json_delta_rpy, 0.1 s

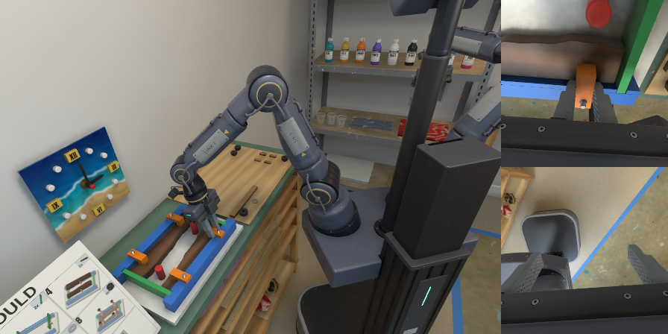R 312 -317 1136, 0 0 -100, 0 -100 0, 110. L 67 540 932, -16 -20 -97, 78 -63 0, 21. Base. Camera -591 507 1591, 82 -12 -56, -20 -98 -7

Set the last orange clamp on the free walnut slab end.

{"left": {"grip": 0.29}}
